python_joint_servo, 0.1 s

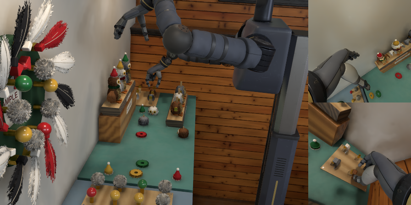R joints 19 51 -16 85 52 -56 1, 568 -441 87, -1 0 -100, 100 8 -1, 19, tips 15 23 125, 15 71 125, 6 43 74, -10 40 66, -21 39 60. L joints 103 37 -70 102 72 -98 60, 555 134 481, 0 0 -100, -100 0 0, 96, tips 15 12 123, 21 -106 124, 4 -106 125, -13 -107 122, -28 -104 102. Torso joints 785. Base. Camera 198 1539 775, 17 -91 -37, -98 -20 5
right.servo_j([0.323, 0.896, -0.282, 1.478, 0.913, -0.977, 0.022])
right.gripper.move(0.019)
right.move_thumb(0.015, 0.023, 0.125)
right.move_index(0.015, 0.071, 0.125)
right.move_middle(0.006, 0.043, 0.074)
right.move_ring(-0.010, 0.040, 0.066)
right.move_little(-0.021, 0.039, 0.060)
left.servo_j([1.798, 0.639, -1.226, 1.773, 1.258, -1.716, 1.053])
left.gripper.move(0.096)
left.move_thumb(0.015, 0.012, 0.123)
left.move_index(0.021, -0.106, 0.124)
left.move_middle(0.004, -0.106, 0.125)
left.move_ring(-0.013, -0.107, 0.122)
left.move_little(-0.028, -0.104, 0.102)
torso.move(0.785)
base.move(0.000, 0.000, 0.000)

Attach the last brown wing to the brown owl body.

right.servo_j([0.320, 0.890, -0.283, 1.473, 0.906, -0.965, 0.020])
right.move_index(0.015, 0.070, 0.125)
left.servo_j([1.797, 0.639, -1.226, 1.771, 1.258, -1.714, 1.052])
